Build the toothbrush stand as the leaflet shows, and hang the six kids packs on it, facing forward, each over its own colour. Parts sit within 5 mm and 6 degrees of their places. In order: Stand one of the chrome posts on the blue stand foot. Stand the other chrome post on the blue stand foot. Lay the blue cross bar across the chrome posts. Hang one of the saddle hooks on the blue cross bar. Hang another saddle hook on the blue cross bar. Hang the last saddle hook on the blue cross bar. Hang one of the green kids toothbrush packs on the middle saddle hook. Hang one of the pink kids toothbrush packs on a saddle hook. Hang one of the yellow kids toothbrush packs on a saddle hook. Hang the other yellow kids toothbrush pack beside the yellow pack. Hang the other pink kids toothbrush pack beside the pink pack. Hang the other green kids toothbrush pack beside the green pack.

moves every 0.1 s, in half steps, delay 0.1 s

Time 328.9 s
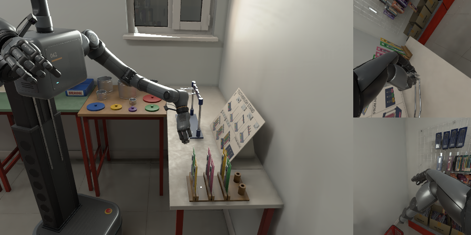C527 R422548399575566490521462410096t517487622i529606623m506607625r482607621e314580400 L516666513532595500502500600002t515462622i525441625m506446622r487460561e434614587

L489426570502430500500t507468483i498525488m500511494
L487426570502428500500r500499498
L485428569502426500500t508468483e455520514
L487426572502424500500e466520501
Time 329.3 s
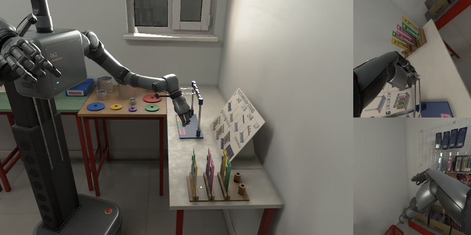C527 R422548399575566490521462410096t517487622i529606623m506607625r482607621e314580400 L514649529526595516452499588001t515461622i525441625m506446622r487459558e424616598

L495426574502426500500r500499499
L509428574502426500500
L531430573502428500500
L549432570502432502500
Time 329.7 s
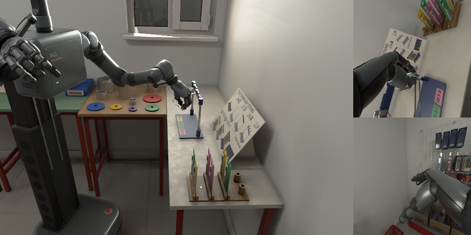C527 R422548399575566490521462410096t517487622i529606623m506607625r482607621e314580400 L513633546514595527413499549001t515461622i525441625m506446622r487458557e420619597

L564436566502436502500
L572442565502440502500
L572454559502448500500
L570468553502454500500
